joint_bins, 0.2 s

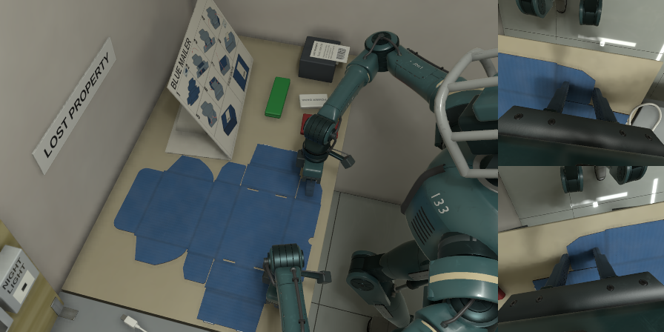R joints 75 50 -91 121 -103 81 -112, 369 -164 14, -1 7 -100, -5 100 7, 45. L joints 80 49 -97 119 79 -77 66, 375 158 15, -1 -8 -100, 9 99 -8, 44. Torso joints 336. Base. Camera 332 637 1150, 15 -58 -80, -97 -25 0

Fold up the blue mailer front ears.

128 129 128 129 128 128 128 103 128 128 128 129 128 128 129 101 128 128 128 128
